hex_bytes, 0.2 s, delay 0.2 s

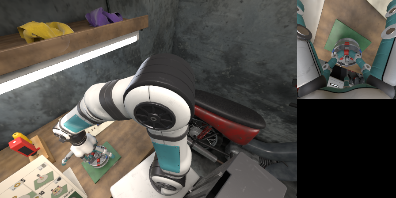R -290 628 228, 0 100 0, 90 0 44, 150, tips 0 -119 127, 111 -37 129, 8 10 146, -69 95 129, -12 -5 146. Base. Camera 730, 0 71 70, 100 0 0

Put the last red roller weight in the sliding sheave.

8047FF81E80080080024E800800800800800800800800800800800800800800800800800800
